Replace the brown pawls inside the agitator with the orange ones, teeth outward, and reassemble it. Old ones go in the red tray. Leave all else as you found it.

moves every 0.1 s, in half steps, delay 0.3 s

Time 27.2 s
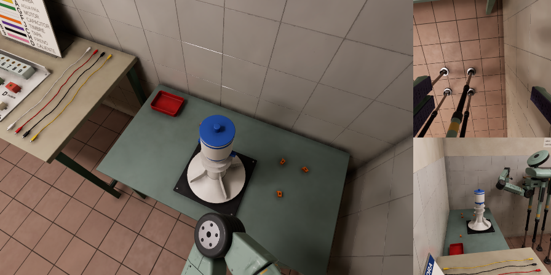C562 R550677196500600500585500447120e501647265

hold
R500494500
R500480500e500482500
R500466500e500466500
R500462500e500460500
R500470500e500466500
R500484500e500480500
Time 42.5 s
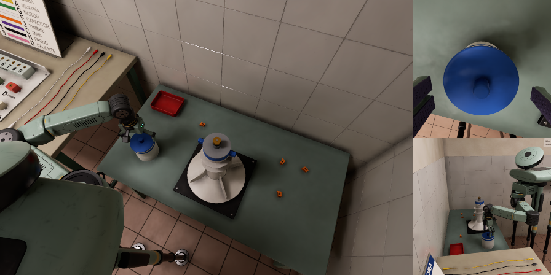C562 R416724373500600501599500485120e334665335

R575412471498548501460
R583422470498548501460
R591426467497548499460
R596432463499548498461
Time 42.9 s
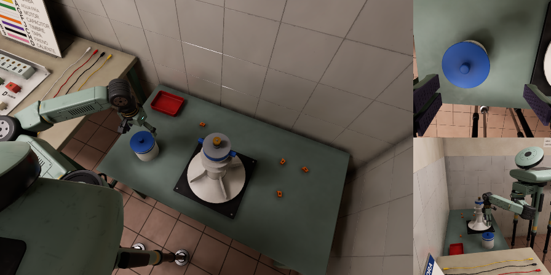C562 R426702369500600501591500459102e341654343

R599436461499548498500
R601442460500548500500
R603446459500548500500e613456544
R601450460500546500500e611460535
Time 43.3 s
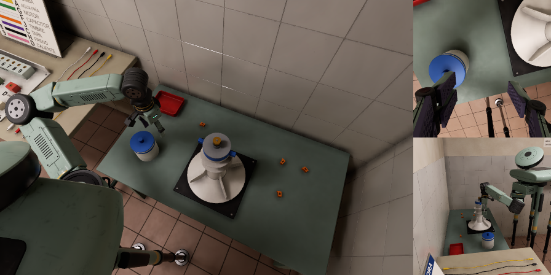C562 R445685362500600500571500430065e357644357

R602452462499546498500e616468527
R605452459499548498500e621472521
R604456460499544498500e619476511
R601460460499538498500e615476501
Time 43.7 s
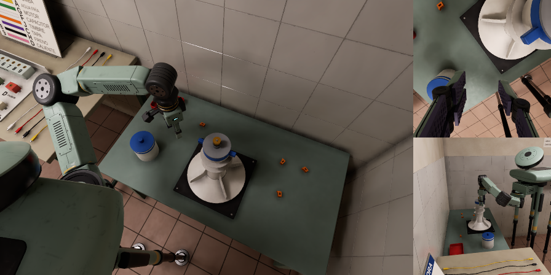C562 R467673353499600500542501409045e382635367

R590466465502528499500
R568476475502516499500
R545486484501506497500
R523492491
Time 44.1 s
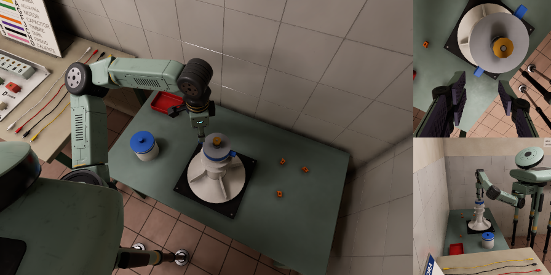C562 R490663345499600499510500401045e408629370

R506498498
hold
R498500501500500500500
R500504500500502500500
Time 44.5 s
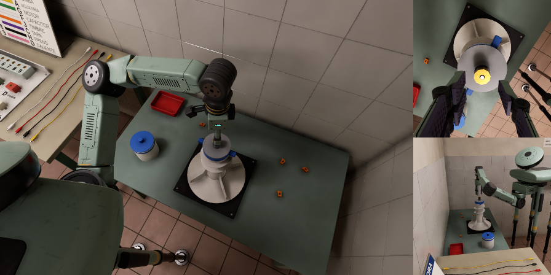C562 R501659340500600500502500400045e420626368

R501524502500516500500
R499546503500528500500
R499552503500522500500
R500544500
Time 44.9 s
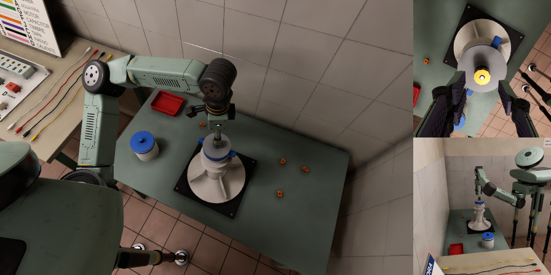C562 R501659340500600500502500400045e420626368

R499524498
hold
R500500500
R500498500500500500471
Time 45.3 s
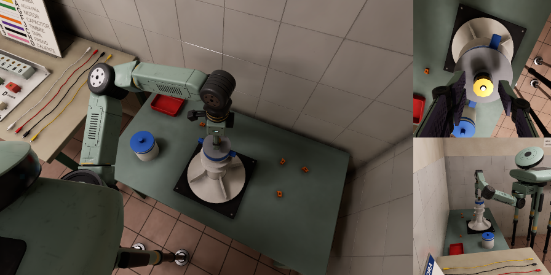C562 R501669341500600500488500401045e420633371

hold
R500500500
hold
hold
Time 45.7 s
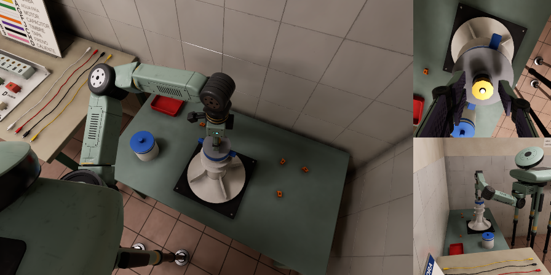C562 R501670341500600500488500401043e420633372

R501500502
hold
hold
hold
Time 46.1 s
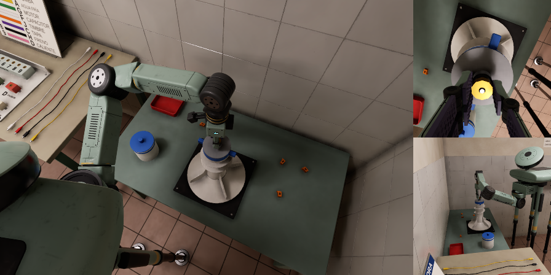C562 R501670340500600500488500401026e420633372

hold
R501500502500450500500e488474489
R501500502500402500500
R501500502500386500500e490476490
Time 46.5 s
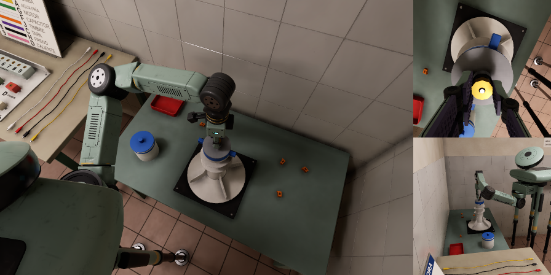C562 R501670340500600500488500401025e420633372

R501500502500382500500e501504502
R501500502500380500500e499496498
R501500502500380500500e496494498
R501500502500380500500e499504503
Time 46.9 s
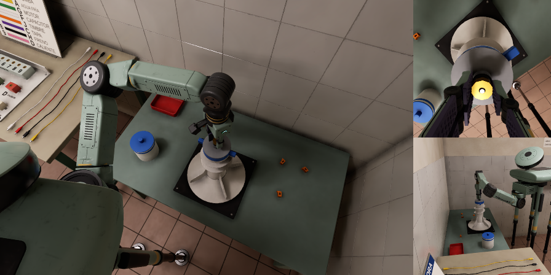C562 R501670340500600500553500415025e417628369

R501500502500382500505e501504502
R501500502500382500500e500500500
R499500503500382500500e501504502
R499500503500382500500e496496498
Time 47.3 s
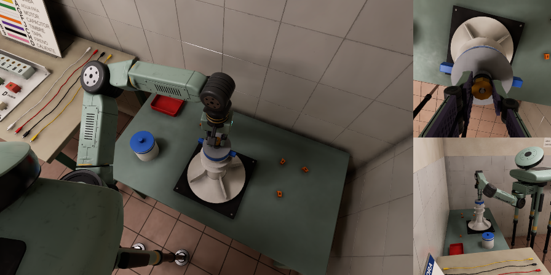C562 R501670340500600500599500488025e417628369

R499500503500384500500e498494497
R499500503500380500500e501502502
R499500503500384500500e501502502
R499500503500382500500e500500500
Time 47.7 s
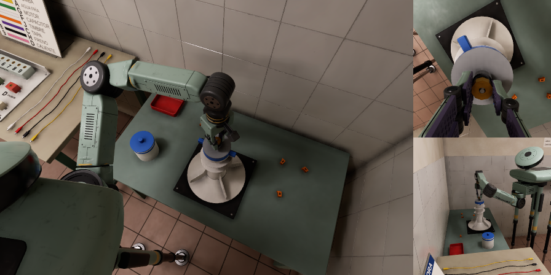C562 R501670340500600500572500569025e417628369

R499500503500382500500e503504501
R498500501500382500500e503504501
R498500501500380500500e499496498
R498500501500382500500e499496498
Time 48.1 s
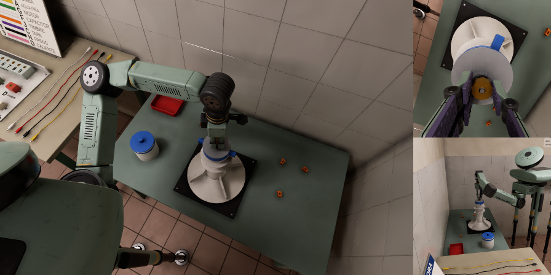C562 R501670340500600500493500600025e417628369

R498500501500384500500e499496498
R498500501498382501500e500500500
R500500500498384501500e504504502
R500500500500382500500e499496498
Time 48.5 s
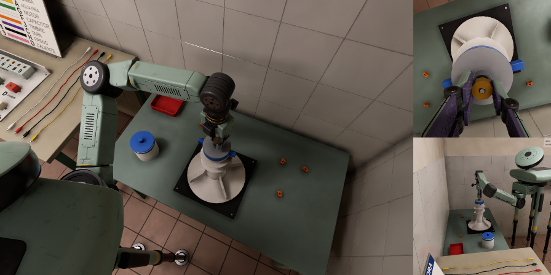C562 R501670340500600500418500557025e417628369

R500500500500384500500e498494497
R500500500500380500500e492478488
R500500500500390500500
R500500500500430500500
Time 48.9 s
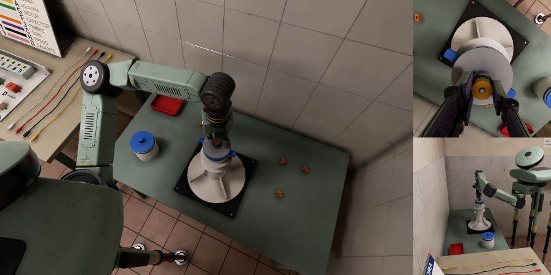C562 R501670340500600500403500474025e417628369

R501500502500476500500
hold
hold
R501500502500504500510
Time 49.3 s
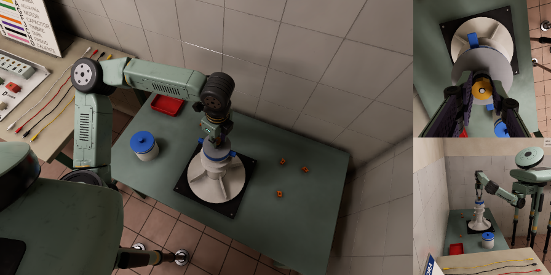C562 R501670340500600500438500422025e415622366

R501500502500516500500
R501500502500554500500e511530517
R500500500500594500500
R500500500500612500500e522554526
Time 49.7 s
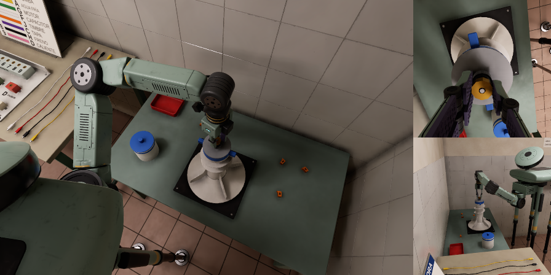C562 R501670341500600500437500423027e415622366

R499500498500612500500
R500500500500614500500
R500500500502616499500e513524508
R500500500502614499500e507510503
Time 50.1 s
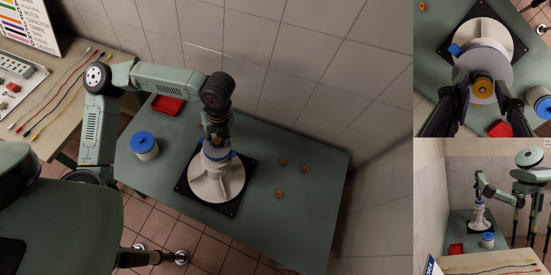C562 R501670341500600500402500480035e418630370

R499500498500614500500e503502501
R500500500501614502500e502498499
R500500500500614500500e503502501
R500500500500616500500e500500500
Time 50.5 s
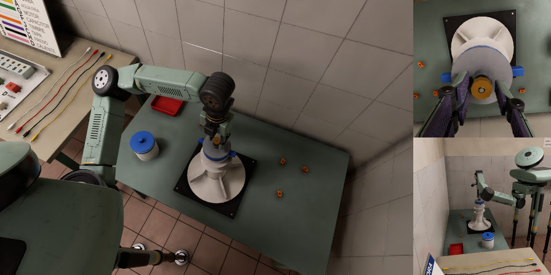C562 R501670341500600500421500561035e421636373

R500500500500614500500e501504502
R500500500500614500500e497498499
R500500500500614500500e496492498
R500500500500612500500e500500500
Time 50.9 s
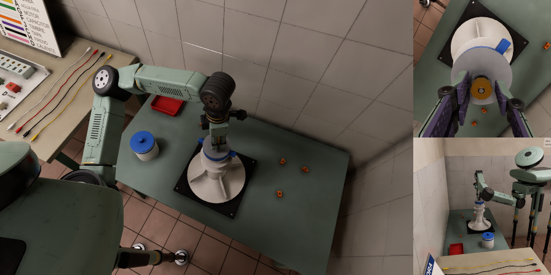C562 R501670341500600500495500600035e421637373

R500500500500614500500e499498498
R500500500500612500500e501504502
R500500500500616500500e500500500
R502500499500614500500e500500500
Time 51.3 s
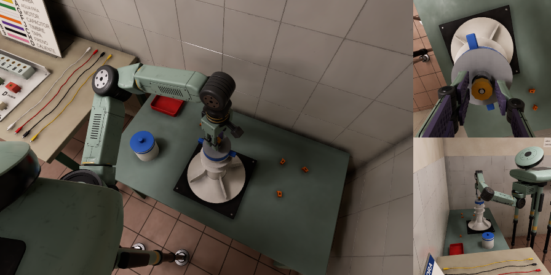C562 R501670341500600500572500569035e421636373

R500500500500614500500e501504502
R500500500500616500500e496498501
R500502500500616500500e501504502
R500500500500616500500e500500500
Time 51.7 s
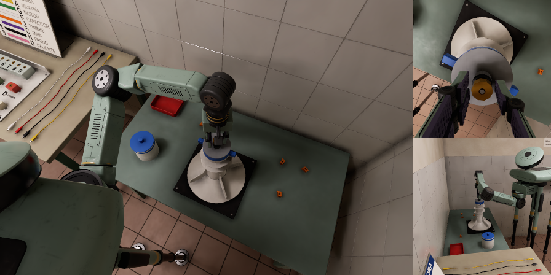C562 R501670341500600500600500491035e421636373

R500500500500612500500e500502500
R500500500500614500500e500500500
R500500500500610500487
R500500500500570500500
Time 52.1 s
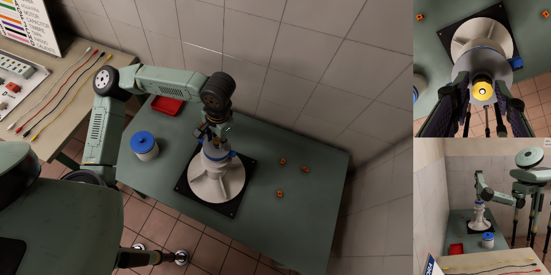C562 R501670341500600500558500419035e421637373

R500502500500524500500
R500500500500460500500
R500498500500410500500e478456486
R500498500500390500500
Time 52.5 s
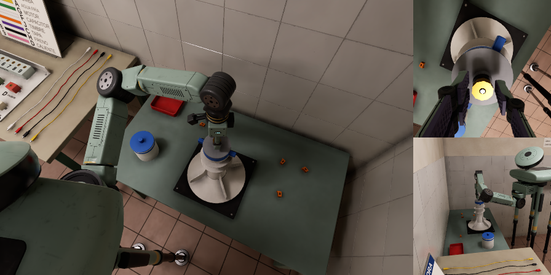C562 R501670341500600500499500400035e423640374

R498498501500386500500
R499498503500384500494e487470487
R499498503500386500500e492480491
R499498503500382500500e496494498
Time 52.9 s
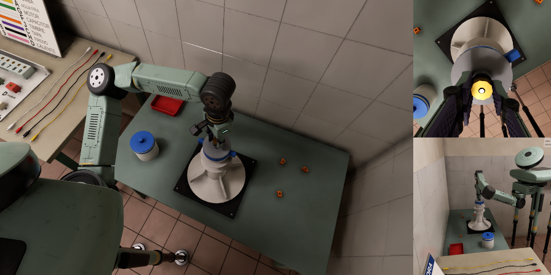C562 R501670340500600500560500420026e419633371

R499498503500382500500e501502502
R499498503500384500500e500500500
R499498503500384500500e500500500
R499498503501384502500e502506503
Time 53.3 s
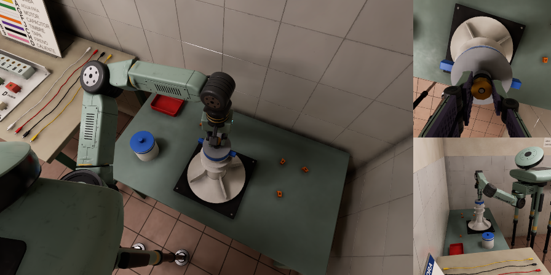C562 R501670340500600499600500494025e417628369

R498498501501382502500e499496498
R498498501500384500500e499496498
R498498501500386500500e501504502
R498498501500384500500e500500500
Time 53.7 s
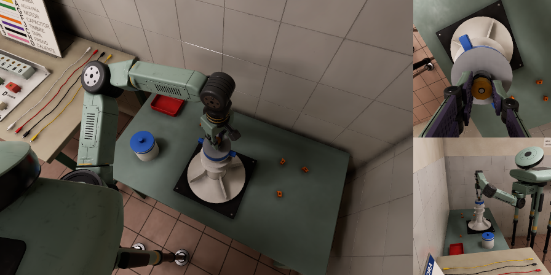C562 R501670340500600500569500572025e418629370

R498498501500384500500e500500500
R498498501500382500500e499498498
R500498500500384500500e498494497
R500498500500386500500e501502502
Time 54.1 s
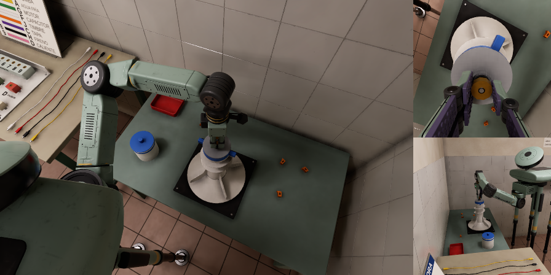C562 R501670341500600500490500600025e417628369

R500498500500382500500e502506503
R500498500500384500500e499496498
R500498500500384500500e499498498
R500498500500386500500e500502500
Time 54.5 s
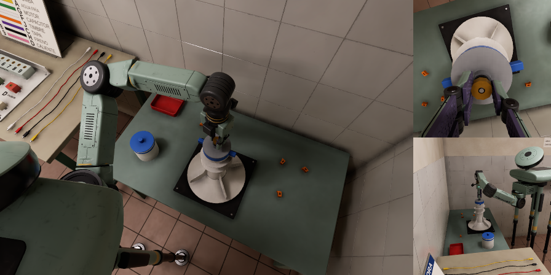C562 R501670341500600500417500557025e417628369

R501498502500384500500e499496498
R501498502500382500500
R501498502500390500500e487470485
R501498502500432500500
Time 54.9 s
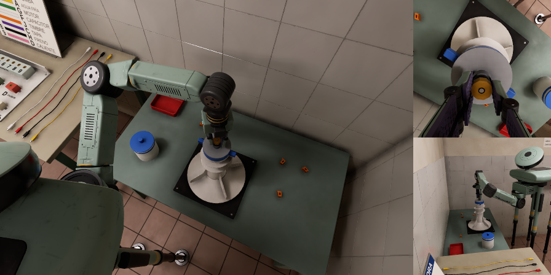C562 R501670340500600500404500474025e417628369

R501498502500474500500
hold
hold
R500500500500500500500
